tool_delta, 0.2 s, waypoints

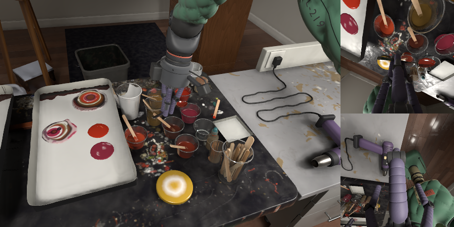R 677 388 468, 0 100 0, 90 0 -43, 102. L 23 455 510, -12 98 -15, 24 18 96, 12. Camera 1349, 5 68 74, 100 -7 0

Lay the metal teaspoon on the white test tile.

R500500500500500500501 L441524493501497486488
